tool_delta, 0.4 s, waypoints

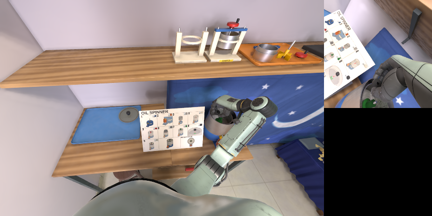R 341 560 486, 4 97 24, -50 -19 84, 24, tips 20 33 148, 31 75 150, 8 77 150, -14 51 67. Base. Head -30 47. Camera 1628, 0 73 68, 100 0 0

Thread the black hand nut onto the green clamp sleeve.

R454489530515512493486t501513497i499493498m500495497r500500500 B500500500
